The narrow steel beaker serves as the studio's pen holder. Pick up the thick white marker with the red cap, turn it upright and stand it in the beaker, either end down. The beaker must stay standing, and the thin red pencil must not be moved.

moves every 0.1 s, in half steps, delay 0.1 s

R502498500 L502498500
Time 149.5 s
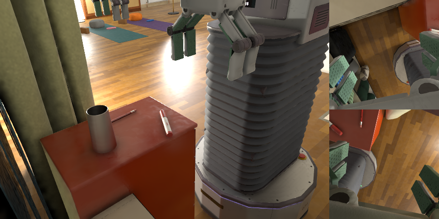C530 R457532461500600500438500579112e469490560 L517535347500600500438500578112e617492350

hold
R502496500
L501496502
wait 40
L501500504500498500489
L495508521500488500500
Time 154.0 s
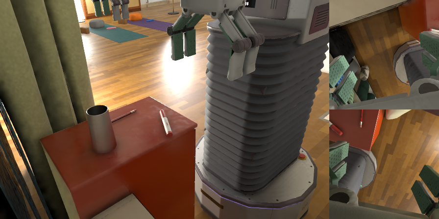C530 R457532461500600500438500579112e469490560 L517535347500600500438500578112e617492350

L488518544500476500478
L479530571500466500500
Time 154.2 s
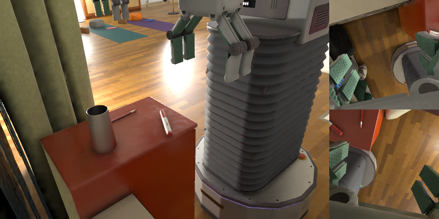C530 R457532461500600500438500579112e469490560 L517536349500600500435500576105e617492350

R501498502 L472540586500462500485
L470546596500460500500e457508509
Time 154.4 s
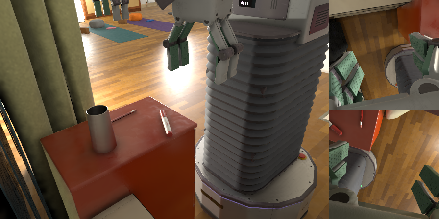C530 R457532461500600500438500579112e469490560 L514540358500600500424500565088e615493350

L470548594500460500485e455508510
L473550590500462500500e452510512
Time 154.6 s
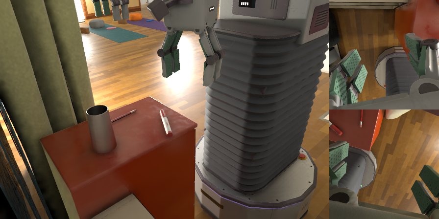C530 R457532461500600500438500579112e469490560 L511544366500600500418500557078e610494351

L471554590500462500486
L473558588500460500500
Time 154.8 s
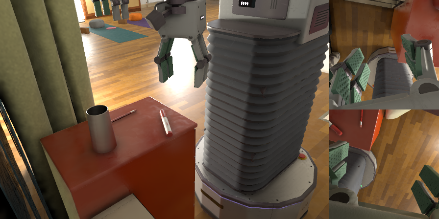C530 R457532461500600500438500579112e469490560 L507551377500600499409501541065e606495352

L474562586500460502485
L475564581501462502500
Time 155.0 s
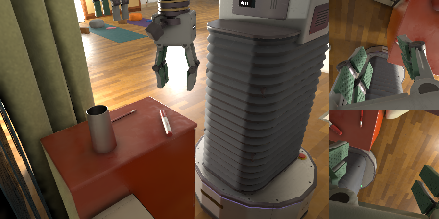C530 R457532461500600500438500579112e469490560 L504558387501600499404501527054e600497354

L476570577502462500500e446528522
L478578569500460500500e449526523
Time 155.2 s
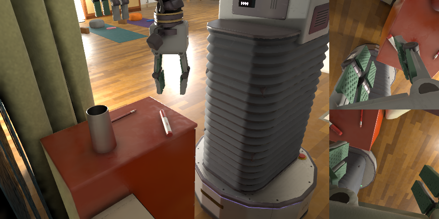C530 R457532461500600500438500579112e469490560 L501565395500600500401500514045e595500356

L482580561500460502500
L487570546500466502500
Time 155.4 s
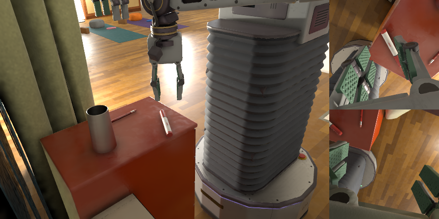C530 R457532461500600500438500579112e469489560 L499574402501600499400501499045e589502359

L494552527501472502500
L500526510501484502500
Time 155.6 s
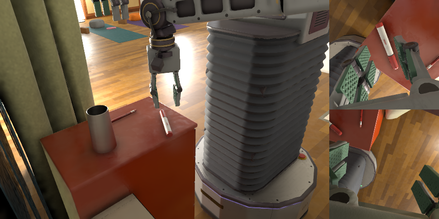C530 R457532461500600500438500579112e469490560 L497581407501600499401501488045e585506361

L501508502
hold
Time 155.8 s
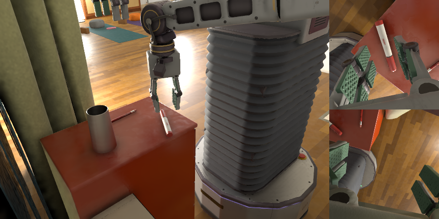C530 R457532461500600500438500579112e469490560 L497583408500600500401500483045e585508361

L502496500500500500500
L503498497500500500497
L504510481
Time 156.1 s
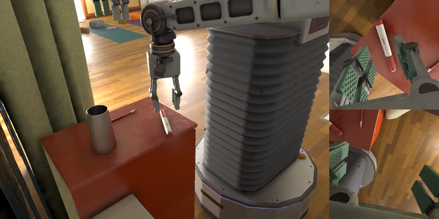C530 R457532461500600500438500578112e469490560 L497583408500600500401500483045e585508361

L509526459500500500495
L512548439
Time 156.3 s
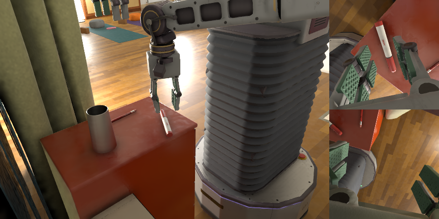C530 R457532461500600500438501579112e469490560 L497584406500600500401500483042e585508361

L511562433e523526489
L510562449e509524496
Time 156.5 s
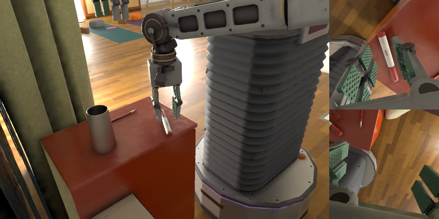C530 R457532461500600500438500579112e469490560 L498587402500600500401500483038e588510359

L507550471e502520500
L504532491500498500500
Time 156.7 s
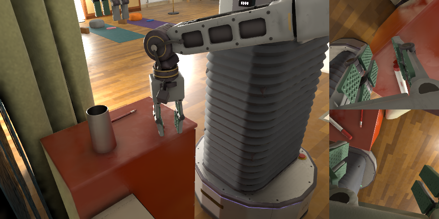C530 R457532461500600500438500579112e469490560 L499596394500600500401500483038e589513359

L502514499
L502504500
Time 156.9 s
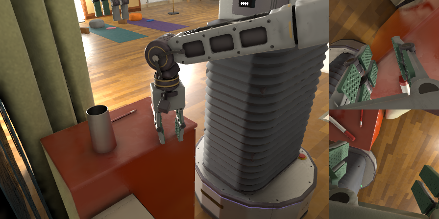C530 R457532461500600500438500579112e469489560 L499600393501600500402501482038e589514359

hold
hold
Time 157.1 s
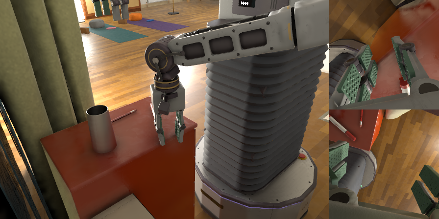C530 R457532461500600500438500579112e469490560 L499601393501600500402501482038e589515359

L498484508500500502507
L492472519
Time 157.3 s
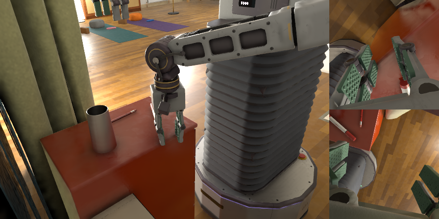C530 R457532461500600500438500579112e469490560 L499601393500600500402500482038e589515359

L479468536
L471474553
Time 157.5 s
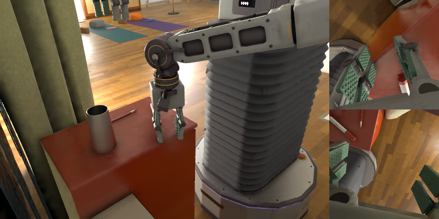C530 R457532461500600500438500579112e469490560 L498599394500600500402500482045e589514359

L470488557500498500500
L477504548500498500493e459506527
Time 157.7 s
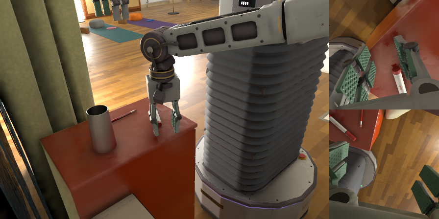C530 R457532461500600500438500579112e469490560 L495596400500600500402500482045e585514361

L487516530e471506520
L495520513
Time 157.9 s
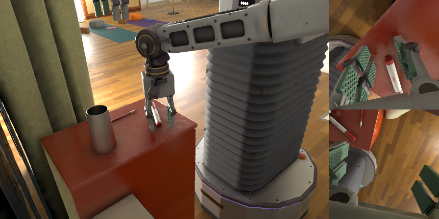C530 R457532461500600500438500579112e469490560 L492597405500600500402500481044e581514364

L500518502
L502512500
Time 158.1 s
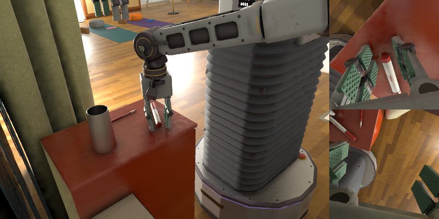C530 R457532461500600500438500579112e469490560 L491599407500600500402500481038e579515365

hold
L502500500
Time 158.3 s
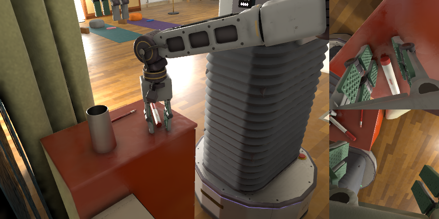C530 R457532461500600500438500579112e469490560 L491601407500600500402500481038e579516366

hold
hold
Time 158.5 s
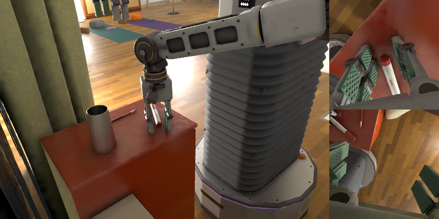C530 R457532461500600500438500579112e469490560 L491601407500600500402500481038e579516366

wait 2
L504496499
L506494499
hold
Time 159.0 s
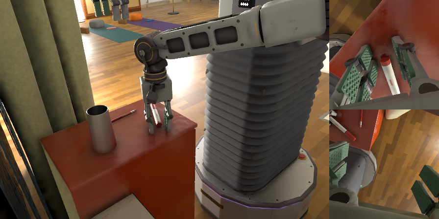C530 R457532461500600500438500579112e469490560 L491601407500600500402500481038e579516366

hold
hold
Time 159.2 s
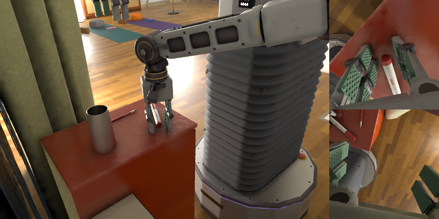C530 R457532461500600500438500579112e469490560 L491601407500600500402500481038e579516365

L502498500500500500462
hold
hold
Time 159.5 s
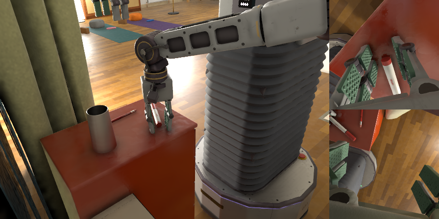C530 R457532461500600500438500579112e469490560 L491601407500600500402500481036e579516365

hold
hold
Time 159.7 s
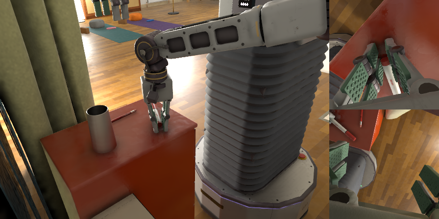C530 R457532461500600500438500579112e469490560 L491601407500600500402500481016e579516365

hold
L502484499
L502464499
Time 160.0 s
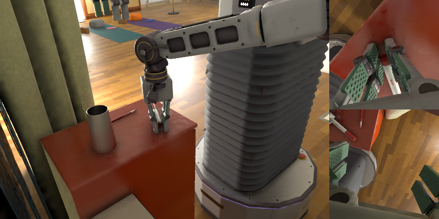C530 R457532461500600500438500579112e469490560 L491601407500600500402500481016e579516365

L502442500495504503500
L502426499488510507500
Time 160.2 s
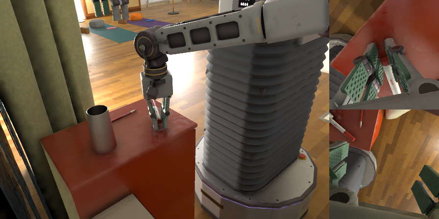C530 R457532461500600500438500579112e469490560 L491596407499600500402499481016e580515365

L500420498483516512500e503450495
L497418495478520517500
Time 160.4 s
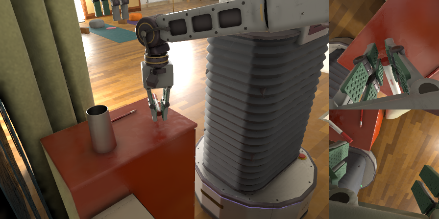C530 R457532461500600500438500579112e469490560 L491588406496600494401495486016e581511364

L493420494474522516500
L490420491474522516500
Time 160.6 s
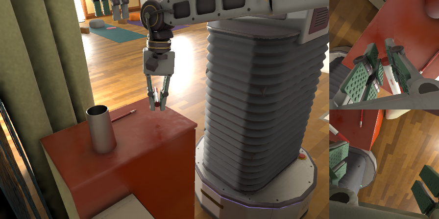C530 R457532461500600500438500579112e469490560 L491580406489598487401488494016e582505363

L486418491473522518500e503450503
L482420488473522518500e505450503
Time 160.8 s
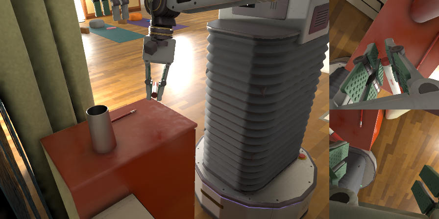C530 R457532461500600500438500579112e469490560 L489572405481596478402482504016e582500363

L478420487473522518500e505452505
L476424486473522518500
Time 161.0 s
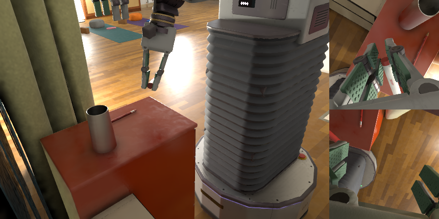C530 R457532461500600500438500579112e469490560 L488566404475593473403477511016e583494363

L475428484473522518500
L471432483473524518500
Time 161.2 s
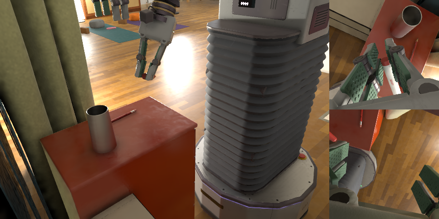C530 R457532461500600500438500579112e469490560 L484556403464587465407472524016e584490364

L469436483473524518500
L469444483473522518500e508476502
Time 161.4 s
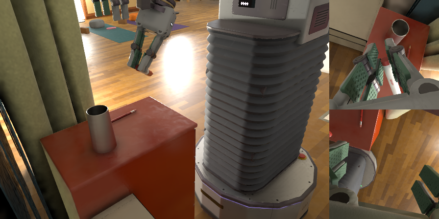C530 R457532461500600500438500579112e469490560 L481549401456580460412469535016e585486364

L468452480473522518500e508478502
L466460480473524518500e506484501
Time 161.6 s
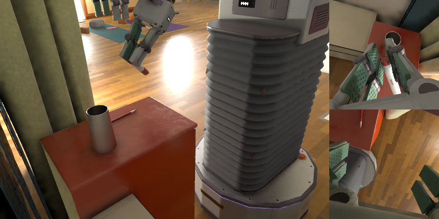C530 R457532461500600500438500579112e469490560 L478545399449575457416467543016e586484364

L466470480473524518500
L467478482473522520500
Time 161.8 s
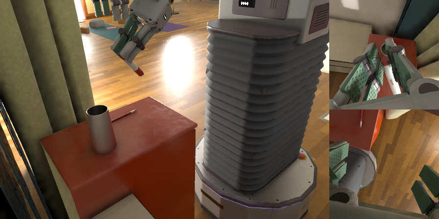C530 R457532461500600500438500579112e469490560 L473540397439565455424467555016e587482364

L468486480473522520500
L469492483473522518500
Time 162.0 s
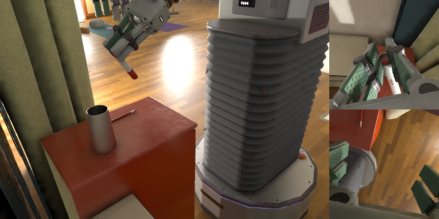C530 R457532461500600500438500579112e469489560 L469539395431556454431468565016e587481364

L469494483475524519500e503508497
L471496483475524519500
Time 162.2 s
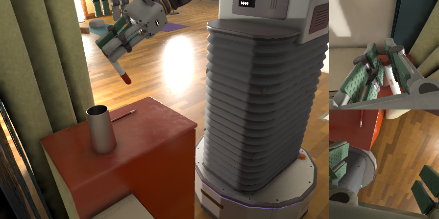C530 R457532461500600500438500579112e469490560 L467538394426549454436470571016e588482363

L473494484473524518500
L475496486473522518500
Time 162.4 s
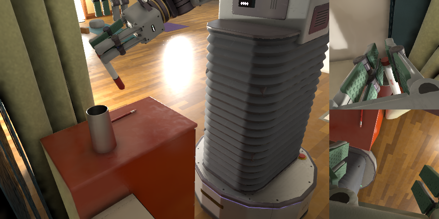C530 R457532461500600500438500579112e469490560 L462538392417538458447474581016e589483363

L476496486473522520500
L480496487473524520500
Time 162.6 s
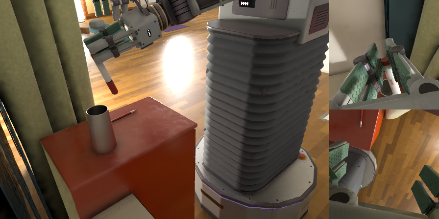C530 R457532461500600500438500579112e469490560 L459538390412528461455479587016e589485362

L484496490473524518500e509524490
L488496491475524519500e506524491
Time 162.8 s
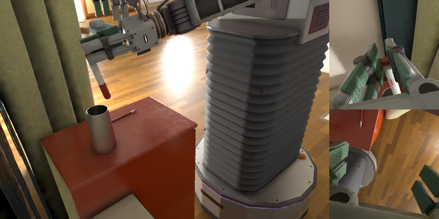C530 R457532461500600500438500579112e469490560 L458537389408521465462483591016e590488360

L489494493475522519500
L495494495478520517500
